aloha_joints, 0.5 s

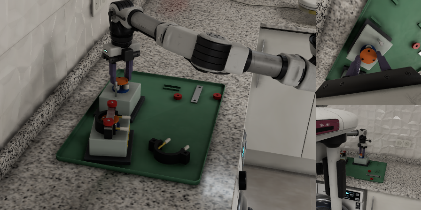R joints -39 105 96 72 74 89 1, 855 24 1016, 0 0 -100, -56 -83 0, 47. Torso joints 663. Base. Camera 255 1425 1762, 28 -83 -48, -94 -34 5
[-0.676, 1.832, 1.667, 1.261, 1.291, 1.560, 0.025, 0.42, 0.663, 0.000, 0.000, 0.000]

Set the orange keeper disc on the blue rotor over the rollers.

[-0.677, 1.825, 1.672, 1.267, 1.297, 1.550, 0.023, 0.56, 0.663, 0.000, 0.000, 0.000]
